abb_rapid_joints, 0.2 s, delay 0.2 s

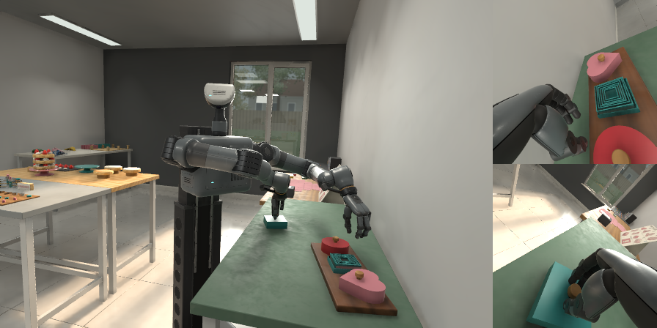R joints 95 -8 -90 101 92 -37 -12, 117 303 55, -1 -1 -100, -72 70 0, 25, tips 16 26 123, 25 67 125, 6 68 125, -13 40 67. L joints 18 73 -25 123 53 -60 34, 559 276 115, 1 1 -100, -97 26 -1, 32, tips 17 -22 123, 26 -71 124, 6 -71 125, -13 -40 66. Torso joints 667. Base. Camera 1103 -687 481, -77 62 -13, 62 78 5
T_ROB_R: MoveAbsJ [95.2,-8.4,-89.9,101.4,91.7,-36.7,-11.9], vmax, fine, tool0;
T_ROB_R: g_MoveTo 24.8;
T_ROB_R: Set_thumb [16.4,26.0,123.4];
T_ROB_R: Set_index [25.3,66.8,124.7];
T_ROB_R: Set_middle [5.6,67.9,124.7];
T_ROB_R: Set_ring [-13.1,40.4,66.9];
T_ROB_L: MoveAbsJ [18.0,73.3,-25.1,122.9,53.0,-60.1,33.8], vmax, fine, tool0;
T_ROB_L: g_MoveTo 32.4;
T_ROB_L: Set_thumb [16.8,-22.4,123.2];
T_ROB_L: Set_index [25.7,-71.2,124.4];
T_ROB_L: Set_middle [5.6,-71.5,124.5];
T_ROB_L: Set_ring [-13.1,-40.3,66.2];
Set_torso [667.0];
Set_base [0.0,0.0,0.0];

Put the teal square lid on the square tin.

T_ROB_R: MoveAbsJ [95.1,-8.4,-89.9,101.5,91.7,-36.7,-11.9], vmax, fine, tool0;
T_ROB_R: g_MoveTo 3.2;
T_ROB_R: Set_thumb [17.5,35.1,122.4];
T_ROB_R: Set_index [25.1,60.3,123.7];
T_ROB_R: Set_middle [5.6,62.6,123.8];
T_ROB_R: Set_ring [-13.1,40.4,65.9];
T_ROB_L: MoveAbsJ [10.0,80.8,-16.4,116.7,65.6,-52.7,21.6], vmax, fine, tool0;
T_ROB_L: g_MoveTo 32.3;
T_ROB_L: Set_thumb [16.9,-22.1,123.2];
T_ROB_L: Set_index [26.0,-70.8,124.4];
T_ROB_L: Set_middle [5.6,-71.0,124.5];
T_ROB_L: Set_ring [-13.3,-40.4,66.2];
